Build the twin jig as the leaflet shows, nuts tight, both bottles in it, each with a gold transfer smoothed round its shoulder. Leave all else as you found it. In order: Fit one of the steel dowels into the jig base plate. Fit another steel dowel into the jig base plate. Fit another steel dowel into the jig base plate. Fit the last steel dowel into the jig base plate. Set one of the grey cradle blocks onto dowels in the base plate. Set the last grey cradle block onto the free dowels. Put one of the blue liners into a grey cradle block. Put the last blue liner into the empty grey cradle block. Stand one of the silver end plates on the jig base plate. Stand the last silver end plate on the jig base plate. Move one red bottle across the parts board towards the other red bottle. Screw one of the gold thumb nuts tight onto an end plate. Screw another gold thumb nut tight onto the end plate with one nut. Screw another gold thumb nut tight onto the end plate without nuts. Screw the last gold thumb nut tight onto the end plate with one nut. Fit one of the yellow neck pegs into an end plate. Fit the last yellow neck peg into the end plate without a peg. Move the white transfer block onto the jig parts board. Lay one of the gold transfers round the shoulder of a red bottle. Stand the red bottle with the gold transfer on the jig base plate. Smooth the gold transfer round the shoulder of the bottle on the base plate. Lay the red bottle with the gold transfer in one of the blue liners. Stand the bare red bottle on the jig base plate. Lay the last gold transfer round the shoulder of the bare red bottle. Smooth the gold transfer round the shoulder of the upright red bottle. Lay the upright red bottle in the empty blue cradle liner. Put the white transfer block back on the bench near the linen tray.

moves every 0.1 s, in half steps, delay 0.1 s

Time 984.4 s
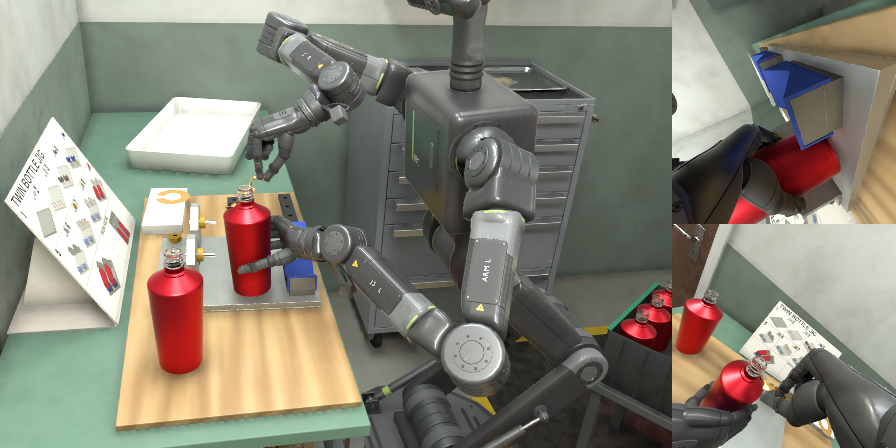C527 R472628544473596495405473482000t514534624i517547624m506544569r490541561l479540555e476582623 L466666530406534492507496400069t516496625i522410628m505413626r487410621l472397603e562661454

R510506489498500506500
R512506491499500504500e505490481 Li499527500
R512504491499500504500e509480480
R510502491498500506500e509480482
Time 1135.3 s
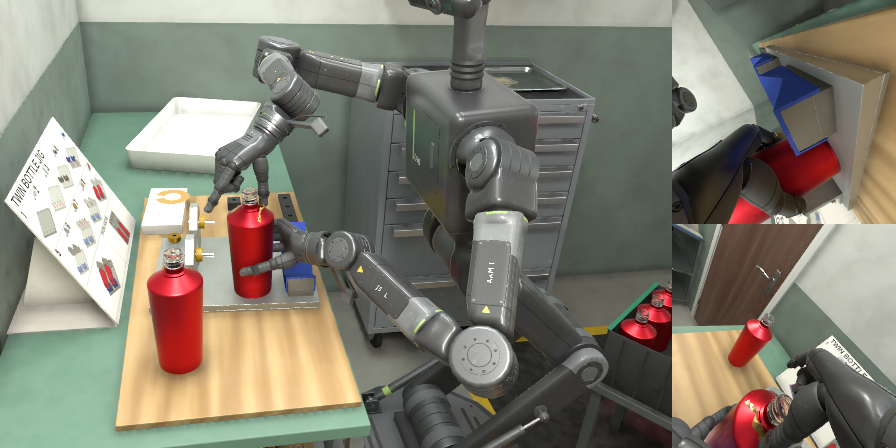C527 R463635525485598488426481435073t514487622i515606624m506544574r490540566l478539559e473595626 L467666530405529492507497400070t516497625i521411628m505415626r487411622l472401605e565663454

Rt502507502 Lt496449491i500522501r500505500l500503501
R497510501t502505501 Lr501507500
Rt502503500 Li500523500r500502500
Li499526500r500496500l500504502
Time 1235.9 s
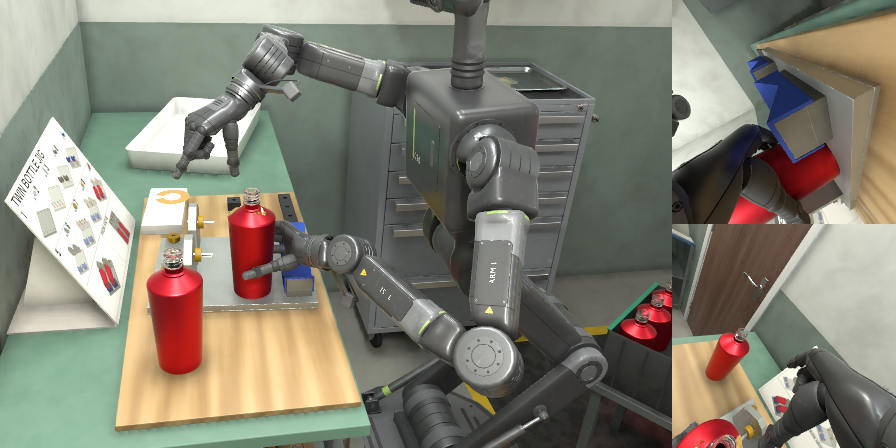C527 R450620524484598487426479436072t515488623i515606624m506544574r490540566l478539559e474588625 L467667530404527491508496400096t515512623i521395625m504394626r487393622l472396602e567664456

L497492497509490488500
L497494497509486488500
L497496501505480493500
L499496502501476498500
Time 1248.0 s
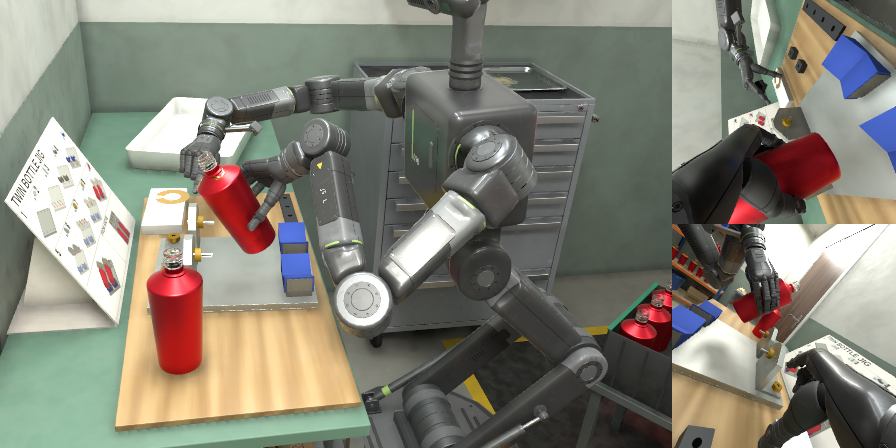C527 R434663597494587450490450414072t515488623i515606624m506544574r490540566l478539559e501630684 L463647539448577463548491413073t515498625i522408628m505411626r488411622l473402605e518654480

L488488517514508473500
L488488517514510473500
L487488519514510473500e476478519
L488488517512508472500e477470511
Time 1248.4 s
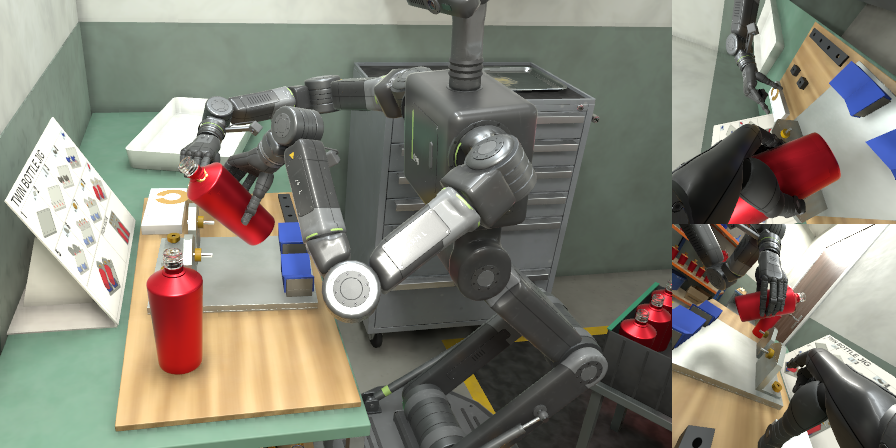C527 R434663597494587450490450414072t515488623i515606624m506544574r490540566l478539559e501630684 L461646543464590475540491409073t515498625i521408628m505411626r488411622l473402605e513651485

L493486519512508472500e478464503
L507486522512508472500e482464498
L523486525512508472500e484466496
L539486527510506472500t500443487e486468493
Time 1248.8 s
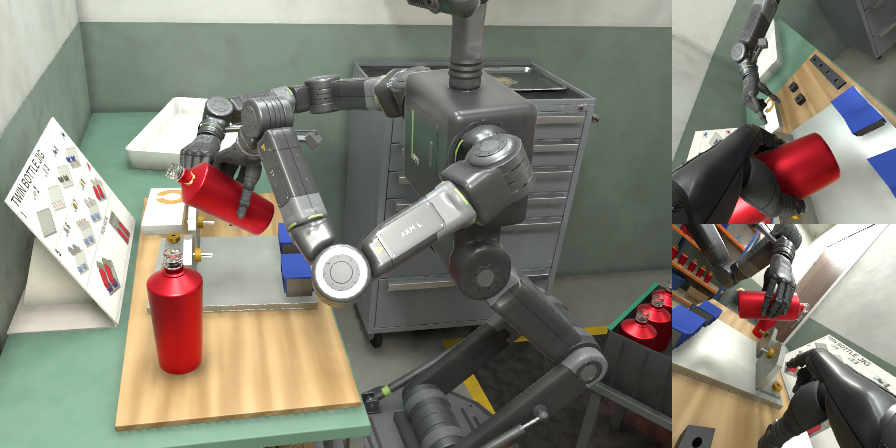C527 R434663597494587450490450414072t515488623i515606624m506544574r490540566l478539559e501630684 L461645548483597485533491406073t514498625i521408628m505411626r488410622l473401605e509644485

L549488530508506471500e488478498
L550494533508506471500e491488507
L548500537510508472500e494492504
L544512537512508472500e499504508
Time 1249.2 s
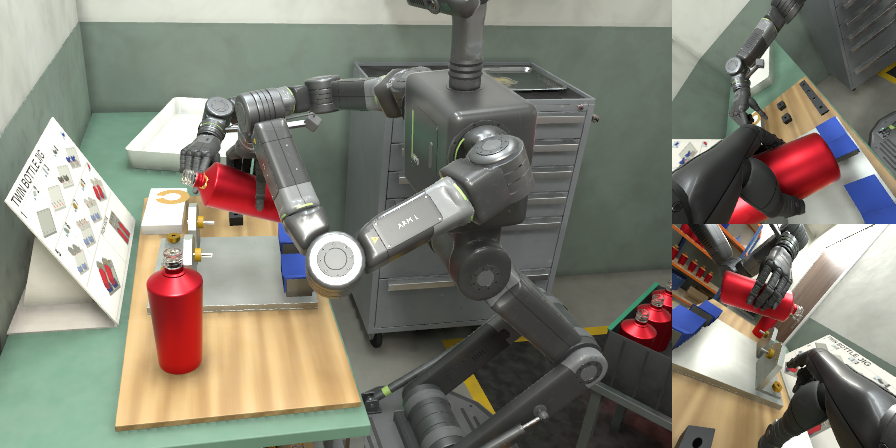C527 R434663597494587450490450414072t515488623i515606624m506544574r490540566l478539559e501630684 L471644555504600492526491404073t514498625i521408628m505411626r488410622l472401605e507641485

L539522538511508474500e502510507
L536526541510508478500e502510505
L534530540511508481500e503516510
L531528539511508481500e505518510
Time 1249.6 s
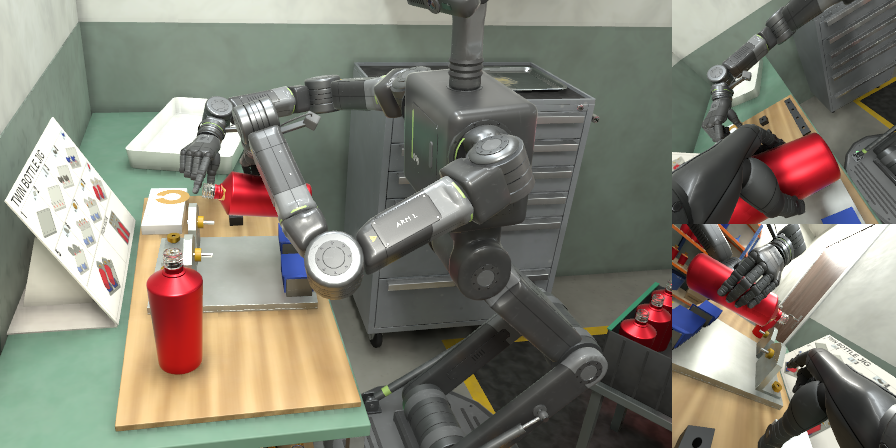C527 R434663597494587450490450414072t515488623i515606624m506544574r490540566l478539559e501630684 L480650564522598499519495402073t514498625i521408628m505411626r488410622l472401605e508643487

L530528534511506483500t501443487i499518501r500507500l499502501e504512508
L523528525507504488500e505514504
L516530514505502491500e507518505
L508526507
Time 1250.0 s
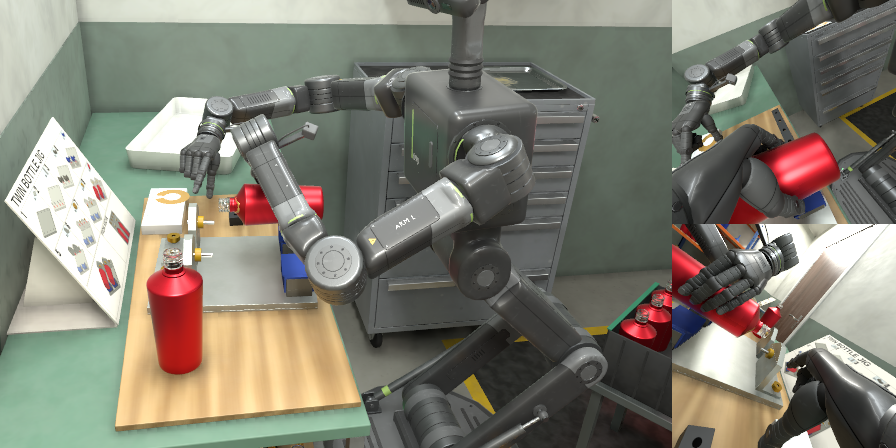C527 R434663597494587450490450414072t515488623i515606624m506544574r490540566l478539559e501630684 L485657571533594504514499401073t514498625i521408628m504411626r488410622l472402606e509647488

L504520501
L501512498
Lt502443487
L503498499
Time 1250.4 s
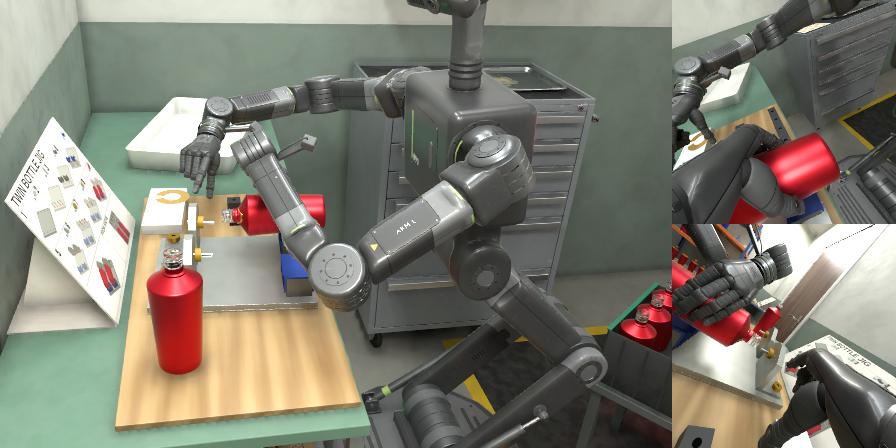C527 R434663597494587450490450414072t515488623i515606624m506544574r490540566l478539559e501630684 L485662572534594505514500401073t514498625i521408628m504411626r488410622l472402606e511649488

hold
hold
hold
hold
L498502493499504504500
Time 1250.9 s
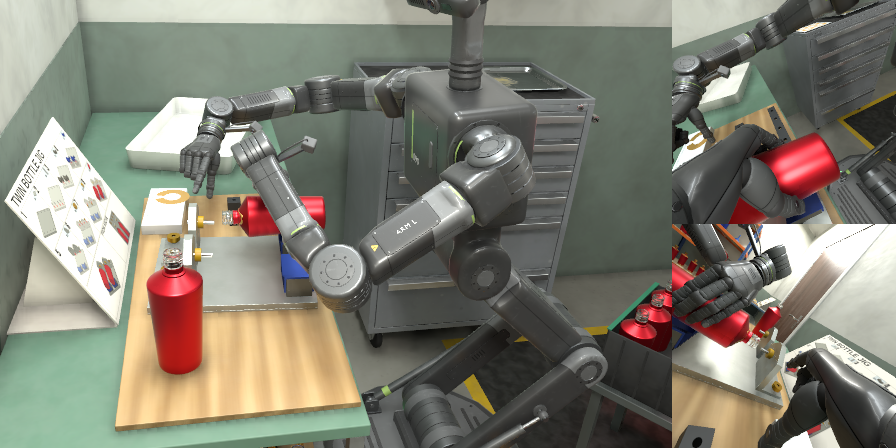C527 R434663597494587450490450414072t515488623i515606624m506544574r490540566l478539559e501630684 L486662572534594505514500401073t514498625i521408628m504411626r488410622l472402606e511649488

L494510487499506504500
L490508488499504504500
L488500491
L486494497
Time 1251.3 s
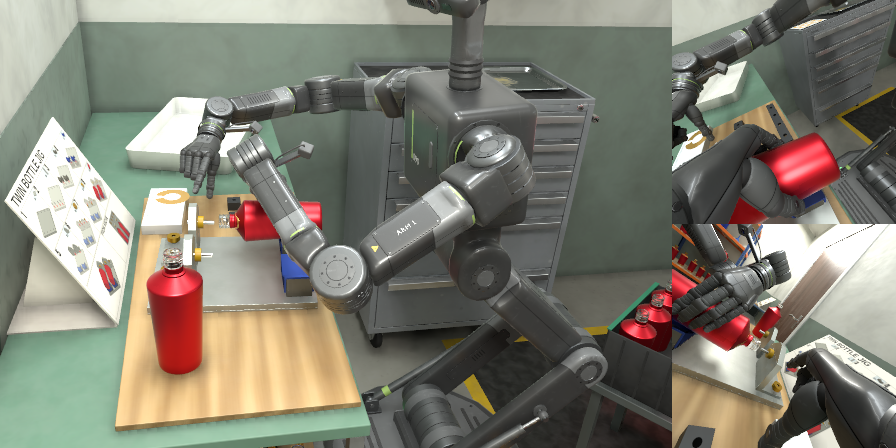C527 R434663597494587450490450414072t515488623i515606624m506544574r490540566l478539559e501630684 L483664570533594503512499401073t514498625i521408628m504411626r488411622l472402606e511649487

L486494497
L486494497t503443487
L487494495
L492494497
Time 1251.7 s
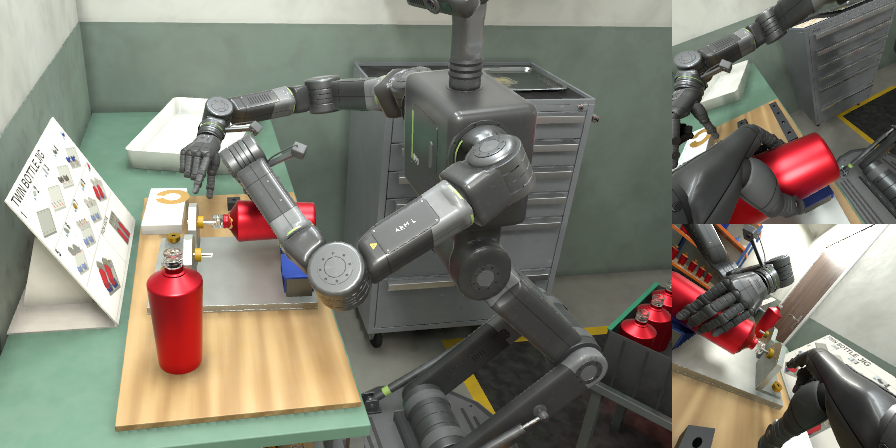C527 R434663597494587450490450414072t515488623i515606624m506544574r490540566l478539559e501630684 L480664570533594503511499401073t515498625i521408628m504411626r488411622l472402606e510648488

L496494499501500503500
hold
hold
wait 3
L497496497
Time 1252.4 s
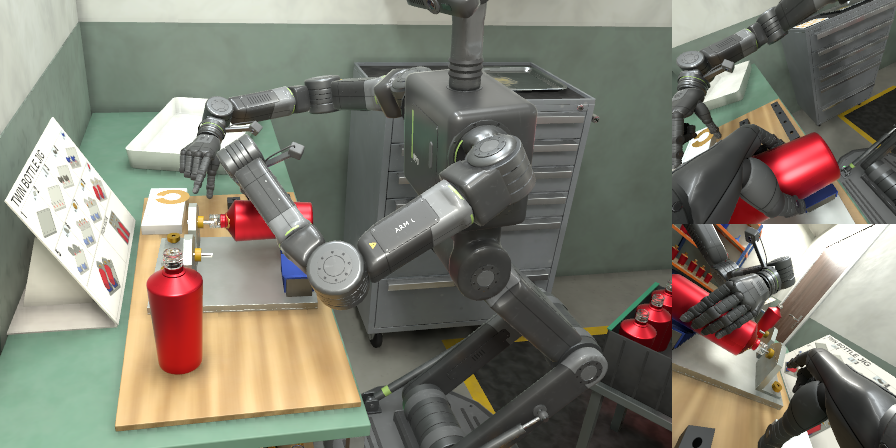C527 R434663597494587450490450414072t515488623i515606624m506544574r490540566l478539559e501630684 L479664570532595504511500401073t515498625i521408628m504411626r488411622l472402606e510648489

L491498495499502502500
L487498495
L489498496499502502500
L494502498
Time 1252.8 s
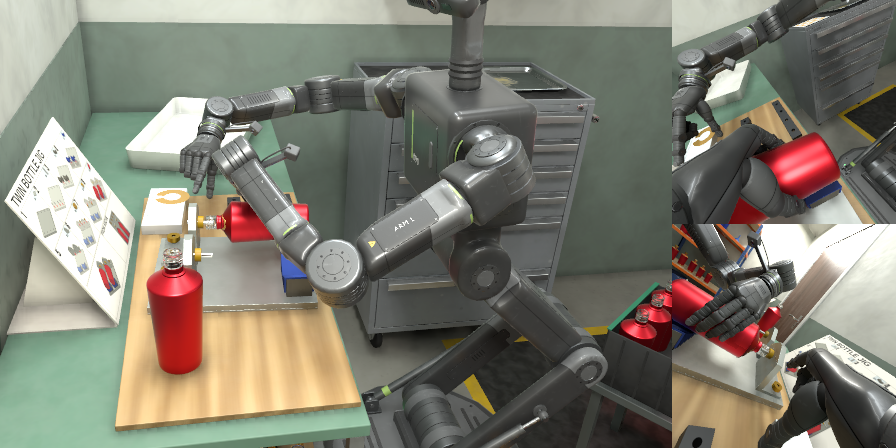C527 R434663597494587450490450414072t515488623i515606624m506544574r490540566l478539559e501630684 L477665569532595503510500401073t515498625i521408628m504411626r488411622l472402606e509648489

L499504497
L501502498501500503500
hold
hold
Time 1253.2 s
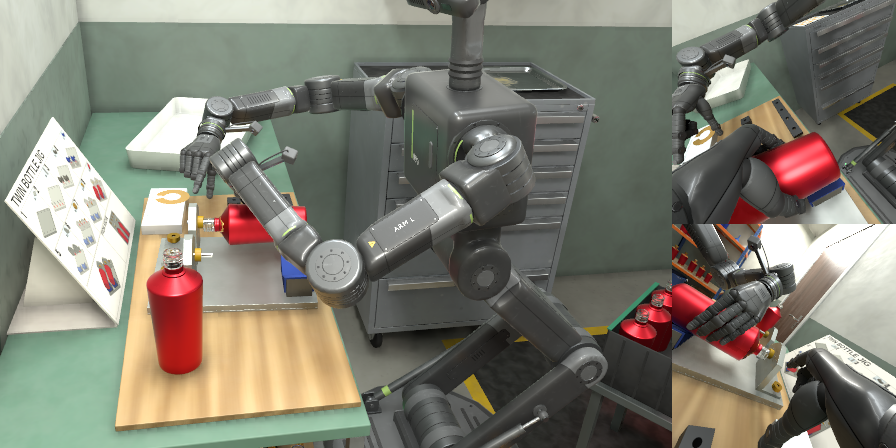C527 R434663597494587450490450414072t515488623i515606624m506544574r490540566l478539559e501630684 L476667569532595503510500401073t515498625i521408628m504411626r488411622l472402606e509648489

hold
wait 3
L503498499500500500500t500470498i500509501m500509499r500503500
Lt500501500i500499500m500501500r500501500l500499500
L503496499m500499500r500499500
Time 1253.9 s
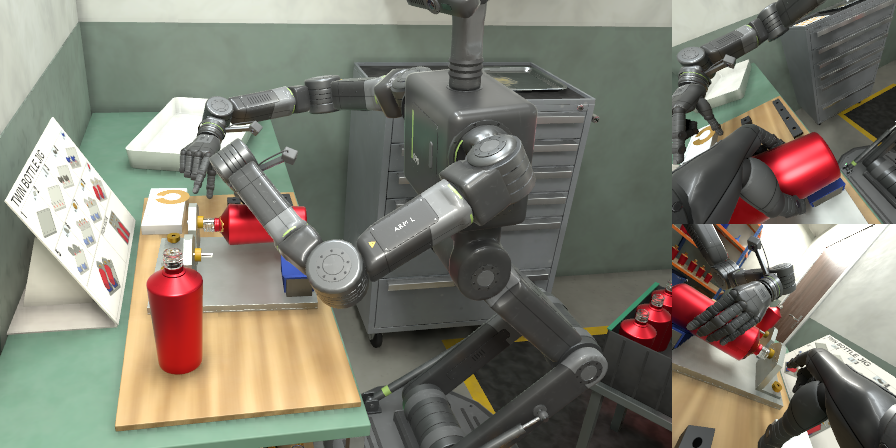C527 R434663597494587450490450414072t515488623i515606624m506544574r490540566l478539559e501630684 L476667569532595503510500401075t516499625i521408628m504411626r487411622l472402606e509648490

Lt500501500i500498500m500498500r500498500l500498499
L503494497t500500501m500498500r500497500l500498499
L503492497t500501501m500498500r500497500l500498499
L503478497t500509499i500494499m500487500r500487500l500495497
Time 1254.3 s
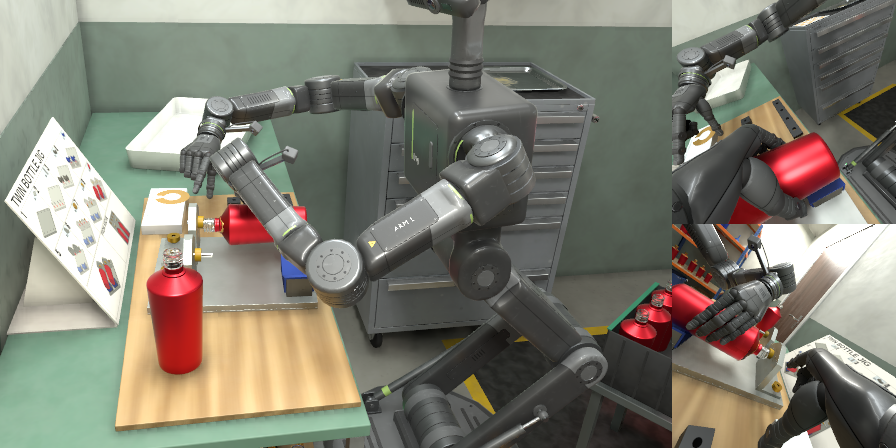C527 R434663597494587450490450414072t515488623i515606624m506544574r490540566l478539559e501630684 L476666569532595503510500401079t515501625i521406628m504408626r487407622l472400605e509648489

L501462498t500510498i500490497m500482498r500487499
L503448499i500490497m500488499r500490499l500497498
L503442499t500504499m500497499
L503448499
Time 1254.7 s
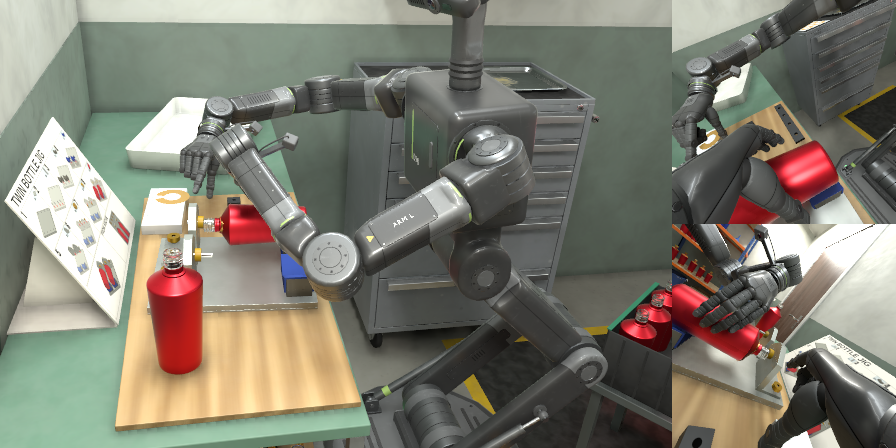C527 R434663597494587450490450414072t515488623i515606624m506544574r490540566l478539559e501630684 L476656569532595503510500401096t515511623i521396625m504392625r487394622l472398603e507643490

L503462499
L501478498i500499500
L501490498
hold
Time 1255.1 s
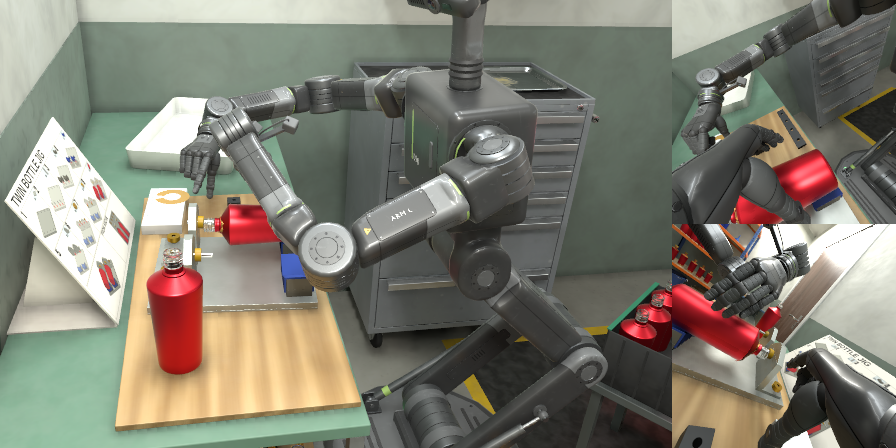C527 R434663597494587450490450414072t515488623i515606624m506544574r490540566l478539559e501630684 L476651569532595503510500401096t516512623i521395624m504393625r487394622l472398604e505641490

hold
L503478499
L505458493501500503500e491466490
L510458474502504513500e501468468
L517472449502506524500
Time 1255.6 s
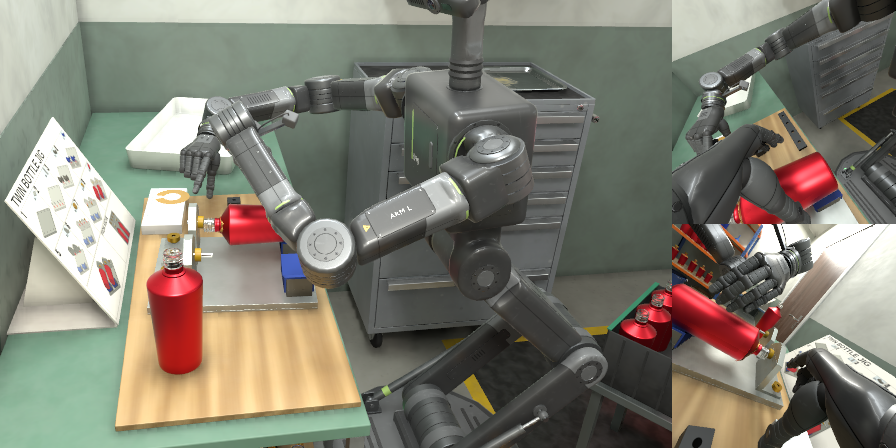C527 R434663597494586450490450414072t515488623i515606624m506544574r490540566l478539559e501630684 L476646568530595503510500400096t516512623i521395624m504393625r487394622l472398604e505636487

L522486429504506531500
L524494422504508536500
L525496420505510538500
L523498419505510538500
